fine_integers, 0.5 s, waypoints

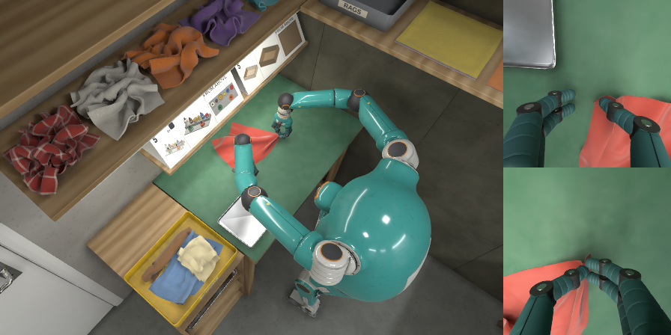R 542 -284 33, 0 1 -100, -99 -13 0, 0, tips 0 -6 143, 12 5 145, -12 6 145. L 540 -15 20, -8 -1 -100, 100 0 -8, 34, tips 0 26 146, 12 -25 147, -12 -25 147. Base. Camera 41 611 1422, 31 -41 -86, -78 -62 1
54224,-28413,3330,-23539,20725,46,0,0,-604,14291,1151,539,14474,-1151,569,14484,53974,-1467,1981,-21783,-21900,1000,3405,0,2614,14571,1152,-2503,14677,-1151,-2501,14676,0,0,0

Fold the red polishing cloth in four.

54264,-28201,3245,-23550,20744,36,0,0,434,13763,1152,-276,14106,-1151,-256,14050,54064,-1262,1960,-21709,-21851,1051,3810,0,2999,14622,1152,-2603,14677,-1151,-2511,14670,-7,-6,2
